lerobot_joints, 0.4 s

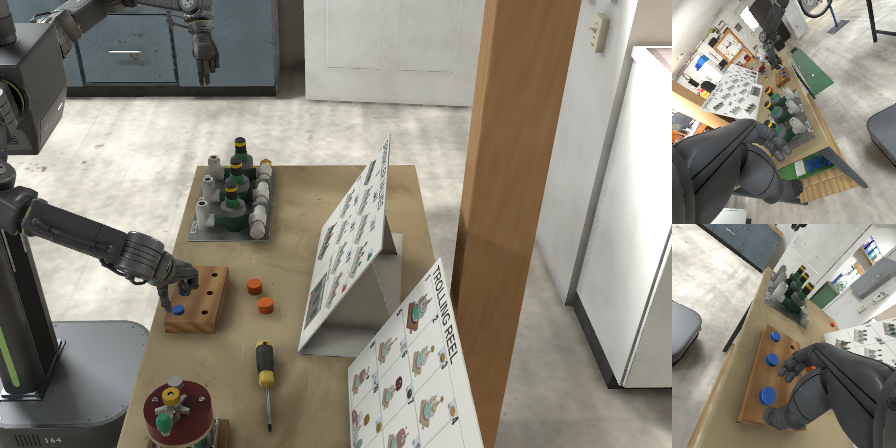R joints 98 76 -119 68 140 -66 -90, 468 -483 66, 0 0 -100, 41 91 0, 41, tips 12 12 105, 20 66 105, 5 66 105, -8 34 55, -18 33 50. L joints 115 77 -110 109 124 -66 -50, 443 280 203, 1 0 -100, -26 97 0, 31, tips 13 -17 105, 20 -61 105, 6 -61 105, -9 -34 55, -18 -32 50. Torso joints 736. Base. Camera 745 -1588 995, 3 82 -56, 100 -3 1
{"right_j1.pos": 97.9, "right_j2.pos": 75.9, "right_j3.pos": -119.4, "right_j4.pos": 68.4, "right_j5.pos": 140.0, "right_j6.pos": -66.0, "right_j7.pos": -90.4, "right_grip.pos": 51, "right_thumb_x.pos": 12.4, "right_thumb_y.pos": 12.3, "right_thumb_z.pos": 104.7, "right_index_x.pos": 19.6, "right_index_y.pos": 66.1, "right_index_z.pos": 105.1, "right_middle_x.pos": 5.2, "right_middle_y.pos": 66.3, "right_middle_z.pos": 105.1, "right_ring_x.pos": -8.4, "right_ring_y.pos": 34.1, "right_ring_z.pos": 55.4, "right_little_x.pos": -17.6, "right_little_y.pos": 32.6, "right_little_z.pos": 49.7, "left_j1.pos": 114.9, "left_j2.pos": 76.7, "left_j3.pos": -110.4, "left_j4.pos": 108.7, "left_j5.pos": 123.5, "left_j6.pos": -65.7, "left_j7.pos": -49.6, "left_grip.pos": 39, "left_thumb_x.pos": 12.6, "left_thumb_y.pos": -17.2, "left_thumb_z.pos": 104.5, "left_index_x.pos": 19.8, "left_index_y.pos": -61.4, "left_index_z.pos": 105.2, "left_middle_x.pos": 5.5, "left_middle_y.pos": -61.1, "left_middle_z.pos": 105.5, "left_ring_x.pos": -8.6, "left_ring_y.pos": -34.1, "left_ring_z.pos": 55.3, "left_little_x.pos": -18.0, "left_little_y.pos": -32.4, "left_little_z.pos": 50.2, "t1.pos": 736.0, "forward.pos": 0.0, "left.pos": 0.0, "turn_left.pos": 0.0}

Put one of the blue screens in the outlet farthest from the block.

{"right_j1.pos": 93.9, "right_j2.pos": 74.4, "right_j3.pos": -119.1, "right_j4.pos": 66.7, "right_j5.pos": 142.4, "right_j6.pos": -63.8, "right_j7.pos": -93.3, "right_grip.pos": 33, "right_thumb_x.pos": 12.5, "right_thumb_y.pos": 19.9, "right_thumb_z.pos": 104.7, "right_index_x.pos": 19.6, "right_index_y.pos": 58.3, "right_index_z.pos": 105.1, "right_middle_x.pos": 5.2, "right_middle_y.pos": 57.5, "right_middle_z.pos": 105.1, "right_ring_x.pos": -8.4, "right_ring_y.pos": 34.3, "right_ring_z.pos": 54.9, "right_little_x.pos": -17.3, "right_little_y.pos": 32.5, "right_little_z.pos": 49.6, "left_j1.pos": 114.9, "left_j2.pos": 76.7, "left_j3.pos": -110.4, "left_j4.pos": 108.7, "left_j5.pos": 123.5, "left_j6.pos": -65.7, "left_j7.pos": -49.6, "left_grip.pos": 39, "left_thumb_x.pos": 12.6, "left_thumb_y.pos": -17.0, "left_thumb_z.pos": 104.9, "left_index_x.pos": 19.8, "left_index_y.pos": -60.8, "left_index_z.pos": 105.2, "left_middle_x.pos": 5.5, "left_middle_y.pos": -61.2, "left_middle_z.pos": 105.2, "left_ring_x.pos": -8.6, "left_ring_y.pos": -34.2, "left_ring_z.pos": 54.6, "left_little_x.pos": -17.8, "left_little_y.pos": -32.4, "left_little_z.pos": 50.3, "t1.pos": 736.0, "forward.pos": 0.1, "left.pos": 0.1, "turn_left.pos": 0.0}
